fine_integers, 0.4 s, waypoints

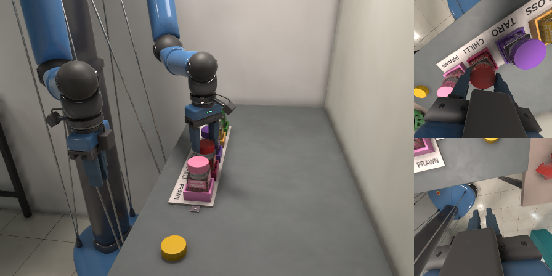R 309 -338 142, 0 0 -100, 36 -93 0, 17. L 406 -38 109, 0 0 -100, 35 94 0, 54. Base. Camera 830 -733 541, -46 77 -45, 86 50 -2
30907,-33800,14180,-30857,-5665,-35,1723,40639,-3780,10854,-5621,-30904,-27,5387,0,0,0

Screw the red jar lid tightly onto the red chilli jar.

30956,-33812,14161,-30855,-5664,-28,1723,40651,-3787,10830,-5658,-30897,-30,6387,-10,5,1
